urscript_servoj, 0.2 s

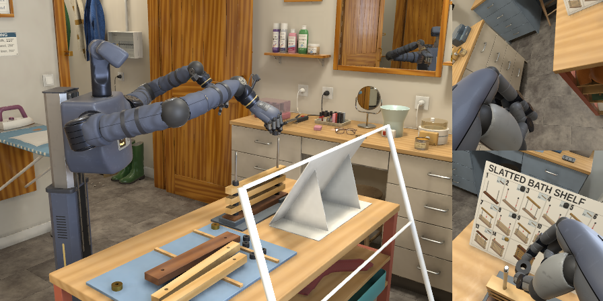R joints 105 9 -88 68 65 -75 98, 690 48 284, 19 40 -90, 90 -44 0, 7, tips 16 31 124, 15 61 125, 6 45 63, -10 43 56, -22 42 51. L joints 72 97 -44 119 91 -77 23, 423 430 274, 3 0 -100, -100 3 -3, 0, tips 21 -44 80, 17 -47 124, 6 -44 74, -10 -40 66, -22 -39 60. Torso joints 676. Base. Camera 760 -1720 687, -14 96 -26, 99 14 0
servoj([1.8297, 0.1487, -1.5415, 1.1953, 1.1360, -1.3026, 1.7172]) # right
rq_move(236) # right
set_thumb([0.016, 0.031, 0.124]) # right
set_index([0.015, 0.061, 0.125]) # right
set_middle([0.006, 0.045, 0.063]) # right
set_ring([-0.010, 0.043, 0.056]) # right
set_little([-0.022, 0.042, 0.051]) # right
servoj([1.2551, 1.6919, -0.7675, 2.0691, 1.5882, -1.3523, 0.4000]) # left
rq_move(255) # left
set_thumb([0.021, -0.044, 0.080]) # left
set_index([0.017, -0.047, 0.124]) # left
set_middle([0.006, -0.044, 0.074]) # left
set_ring([-0.010, -0.040, 0.066]) # left
set_little([-0.022, -0.039, 0.060]) # left
set_torso([0.676])
set_base([0.000, 0.000, 0.0000])

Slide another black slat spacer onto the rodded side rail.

servoj([1.8226, 0.1230, -1.5426, 1.1622, 1.1310, -1.2955, 1.7122]) # right
rq_move(255) # right
set_thumb([0.016, 0.045, 0.120]) # right
set_index([0.018, 0.048, 0.121]) # right
set_ring([-0.010, 0.044, 0.055]) # right
set_little([-0.021, 0.042, 0.051]) # right
servoj([1.2547, 1.6926, -0.7686, 2.0678, 1.5887, -1.3507, 0.3984]) # left
set_index([0.017, -0.049, 0.125]) # left
set_middle([0.006, -0.043, 0.075]) # left
set_base([0.000, 0.000, 0.0001])
